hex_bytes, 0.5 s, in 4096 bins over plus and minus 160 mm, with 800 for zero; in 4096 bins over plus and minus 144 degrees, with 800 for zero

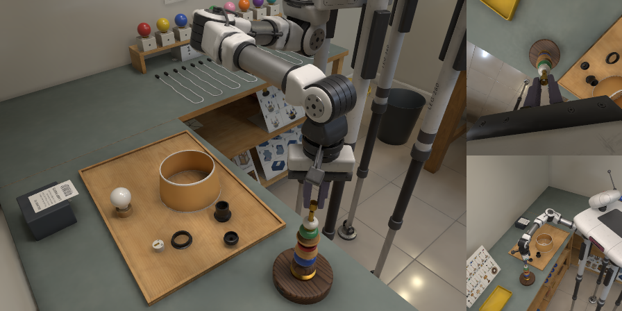R 144 507 503, 0 100 -1, -100 0 9, 16. Base. Camera 762, -2 61 79, 100 3 0

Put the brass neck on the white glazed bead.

8097FF95F800800800E8B800800800
